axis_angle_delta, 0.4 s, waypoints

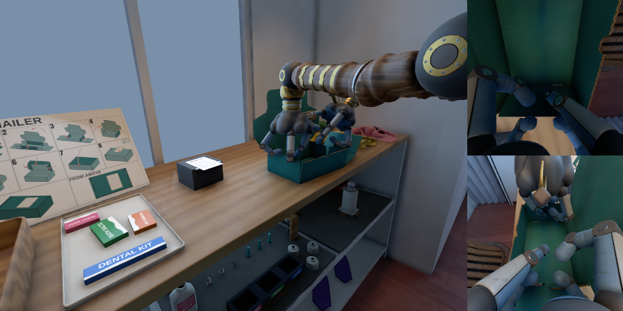R 606 -48 101, 2 81 -59, 71 -42 -57, 15, tips 0 0 179, 34 0 132, 0 34 132, -34 0 132. L 605 108 51, 0 3 -100, -72 -69 -2, 17, tips 0 2 180, 34 0 132, 0 -35 132, -35 0 132. Base. Camera 117 631 305, 81 -50 -30, -54 -84 -6

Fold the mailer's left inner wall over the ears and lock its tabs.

right position: -0.2 0.2 -0.7; rotation: 0.97 0.21 0.08 1.3; gripper: 1.6; thumb: 0.0 -0.1 0.0; index: 0.0 0.0 0.0; middle: -0.2 0.3 0.2; ring: -0.4 0.1 0.2
left position: -0.2 0.8 -1.2; rotation: 1.00 -0.02 0.02 11.1; gripper: 0.1; thumb: 0.0 -0.5 -0.3; index: 0.0 0.0 0.0; middle: 0.0 0.0 0.0; ring: 0.1 0.1 0.0
base: 0.0 0.0 0.0
